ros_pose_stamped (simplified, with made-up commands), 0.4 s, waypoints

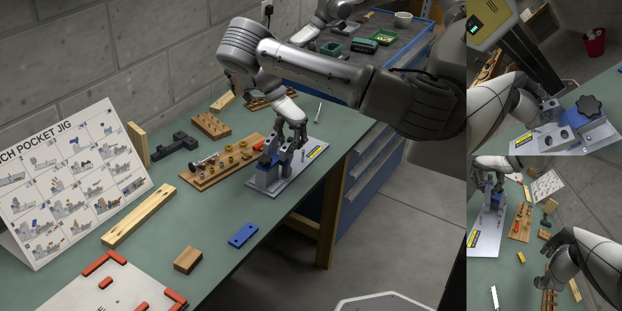R 607 -309 1057, 0 0 -100, 58 82 0, 51, tips 13 17 134, 25 85 136, 7 85 135, -11 44 71. L 467 28 980, 0 1 -100, 100 -2 0, 15, tips 16 -34 134, 26 -65 136, 6 -65 135, -11 -47 60. Base. Camera -49 1101 1806, 45 -67 -59, -83 -55 0
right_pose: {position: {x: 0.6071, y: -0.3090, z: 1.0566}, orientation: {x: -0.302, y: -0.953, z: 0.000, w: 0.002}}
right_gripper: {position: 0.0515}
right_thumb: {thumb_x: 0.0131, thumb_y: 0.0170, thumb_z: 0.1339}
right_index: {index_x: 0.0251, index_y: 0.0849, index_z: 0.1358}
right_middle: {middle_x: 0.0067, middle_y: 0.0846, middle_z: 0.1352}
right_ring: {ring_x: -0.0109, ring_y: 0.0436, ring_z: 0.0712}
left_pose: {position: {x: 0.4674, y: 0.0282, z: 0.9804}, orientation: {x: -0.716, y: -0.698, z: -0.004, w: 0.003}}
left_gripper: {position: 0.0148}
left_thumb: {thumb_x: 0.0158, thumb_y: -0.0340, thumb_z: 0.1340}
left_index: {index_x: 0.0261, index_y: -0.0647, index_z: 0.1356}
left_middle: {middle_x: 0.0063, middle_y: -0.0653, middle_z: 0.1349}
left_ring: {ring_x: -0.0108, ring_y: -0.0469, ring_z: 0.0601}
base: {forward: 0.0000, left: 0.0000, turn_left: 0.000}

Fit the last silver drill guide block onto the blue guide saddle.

right_pose: {position: {x: 0.6071, y: -0.3089, z: 1.0566}, orientation: {x: -0.302, y: -0.953, z: 0.001, w: 0.002}}
right_gripper: {position: 0.0513}
right_thumb: {thumb_x: 0.0130, thumb_y: 0.0163, thumb_z: 0.1339}
right_index: {index_x: 0.0251, index_y: 0.0848, index_z: 0.1358}
right_middle: {middle_x: 0.0068, middle_y: 0.0849, middle_z: 0.1352}
right_ring: {ring_x: -0.0109, ring_y: 0.0436, ring_z: 0.0713}
left_pose: {position: {x: 0.4675, y: 0.0288, z: 0.9797}, orientation: {x: -0.716, y: -0.698, z: -0.004, w: 0.003}}
left_gripper: {position: 0.0171}
left_thumb: {thumb_x: 0.0158, thumb_y: -0.0328, thumb_z: 0.1340}
left_index: {index_x: 0.0258, index_y: -0.0660, index_z: 0.1357}
left_middle: {middle_x: 0.0064, middle_y: -0.0666, middle_z: 0.1349}
left_ring: {ring_x: -0.0108, ring_y: -0.0470, ring_z: 0.0601}
